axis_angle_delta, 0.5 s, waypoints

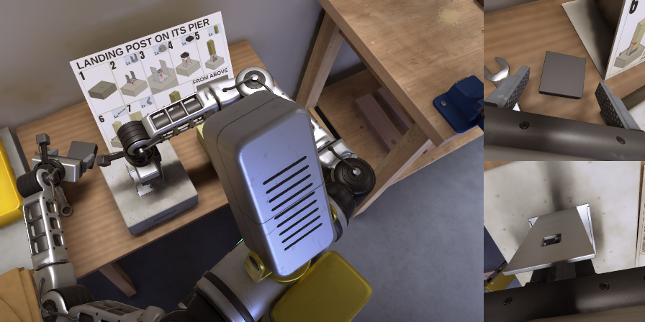R 442 29 863, 0 0 -100, 96 -27 0, 20. L 636 133 829, 44 -55 -71, -78 -62 0, 89. Base. Camera -3 219 1914, 26 -35 -90, -69 -72 7

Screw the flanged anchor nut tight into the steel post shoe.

right position: 0.0 0.1 0.0; rotation: 0.00 0.00 -1.00 4.5; gripper: 3.5
left position: 0.0 -0.1 0.0
base: 0.0 0.0 0.0
